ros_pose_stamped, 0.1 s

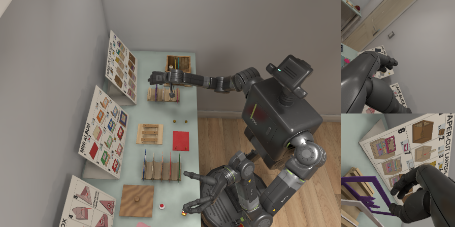R 331 -639 125, -16 -59 -79, 93 -37 8, 14, tips 14 33 124, 24 61 126, 6 62 125, -10 40 66, -22 39 59. L 536 189 496, 90 -43 0, -43 -90 -5, 96, tips 15 12 123, 21 -106 124, 4 -106 125, -13 -107 122, -28 -104 102. Base. Camera 746 507 1393, -25 -56 -79, -92 40 1
right_pose: {position: {x: 0.3309, y: -0.6385, z: 0.1248}, orientation: {x: 0.791, y: 0.520, z: -0.243, w: 0.213}}
right_gripper: {position: 0.0137}
right_thumb: {thumb_x: 0.0144, thumb_y: 0.0326, thumb_z: 0.1245}
right_index: {index_x: 0.0241, index_y: 0.0609, index_z: 0.1257}
right_middle: {middle_x: 0.0059, middle_y: 0.0617, middle_z: 0.1254}
right_ring: {ring_x: -0.0096, ring_y: 0.0401, ring_z: 0.0658}
right_little: {little_x: -0.0216, little_y: 0.0389, little_z: 0.0593}
left_pose: {position: {x: 0.5361, y: 0.1891, z: 0.4955}, orientation: {x: 0.686, y: -0.171, z: 0.694, w: 0.139}}
left_gripper: {position: 0.0960}
left_thumb: {thumb_x: 0.0150, thumb_y: 0.0120, thumb_z: 0.1231}
left_index: {index_x: 0.0211, index_y: -0.1057, index_z: 0.1242}
left_middle: {middle_x: 0.0040, middle_y: -0.1062, middle_z: 0.1253}
left_ring: {ring_x: -0.0126, ring_y: -0.1069, ring_z: 0.1215}
left_little: {little_x: -0.0282, little_y: -0.1044, little_z: 0.1022}
base: {forward: 0.0000, left: 0.0000, turn_left: 0.000}

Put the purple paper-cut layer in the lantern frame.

right_pose: {position: {x: 0.3305, y: -0.6385, z: 0.1105}, orientation: {x: 0.791, y: 0.521, z: -0.243, w: 0.212}}
right_gripper: {position: 0.0144}
right_thumb: {thumb_x: 0.0146, thumb_y: 0.0321, thumb_z: 0.1245}
right_index: {index_x: 0.0242, index_y: 0.0613, index_z: 0.1257}
right_middle: {middle_x: 0.0059, middle_y: 0.0621, middle_z: 0.1254}
right_ring: {ring_x: -0.0095, ring_y: 0.0401, ring_z: 0.0650}
right_little: {little_x: -0.0213, little_y: 0.0391, little_z: 0.0585}
left_pose: {position: {x: 0.5359, y: 0.1891, z: 0.4956}, orientation: {x: 0.685, y: -0.171, z: 0.694, w: 0.138}}
left_thumb: {thumb_x: 0.0150, thumb_y: 0.0119, thumb_z: 0.1231}
left_index: {index_x: 0.0211, index_y: -0.1056, index_z: 0.1242}
base: {forward: -0.0001, left: -0.0001, turn_left: 0.000}
